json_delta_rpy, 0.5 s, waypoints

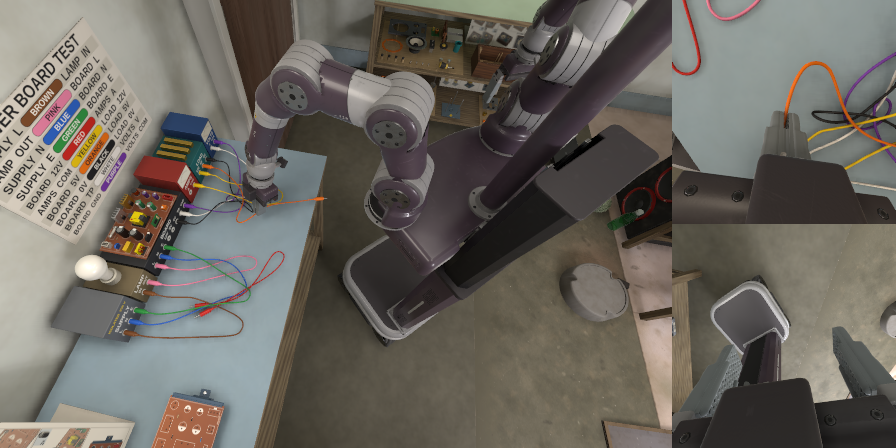R 189 -353 226, 0 0 -100, -35 -94 0, 94. L 326 431 69, -5 25 -97, 98 18 -1, 3. Base. Camera -148 513 872, 35 -27 -90, -56 -83 4

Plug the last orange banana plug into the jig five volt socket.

{"right": {"position": {"x": -0.2, "y": 0.1, "z": 0.1}, "rotation": {"roll": 0.0, "pitch": 0.1, "yaw": 0.0}}, "left": {"position": {"x": -71.1, "y": 46.4, "z": -39.5}, "rotation": {"roll": 0.3, "pitch": 0.1, "yaw": 6.5}, "grip": 0.00}, "base": {"forward": 0.1, "left": -0.1, "turn_left": 0.0}}
